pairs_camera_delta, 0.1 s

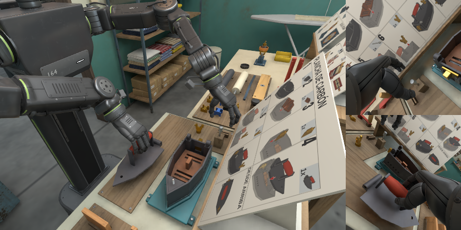R -105 95 596, 3 80 60, 89 24 -37, 21, tips 14 22 104, 17 56 106, 3 56 105, -10 54 102, -23 51 92. L 164 12 639, 4 79 61, -78 -36 51, 62, tips 13 -4 104, 20 -78 106, 5 -79 105, -8 -33 55, -18 -33 50. Base. Camera 533, -4 -79 -61

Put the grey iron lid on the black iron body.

R: position x=+21 y=-36 z=-36 rotation rx=+0.1 ry=+0.4 rz=-0.6 grip=-15 thumb thumb_x=+1 thumb_y=+23 thumb_z=-9 index index_x=-1 index_y=-14 index_z=-4 middle middle_x=+0 middle_y=-6 middle_z=-2 ring ring_x=+0 ring_y=-4 ring_z=-2 little little_x=+0 little_y=-1 little_z=+0 | L: position x=-1 y=+0 z=+0 grip=-22 thumb thumb_x=+0 thumb_y=-13 thumb_z=+0 index index_x=+0 index_y=+10 index_z=-1 middle middle_x=+0 middle_y=+12 middle_z=+0 little little_x=+1 little_y=+0 little_z=-1 | base forward=+0 left=+0 turn_left=+0.0
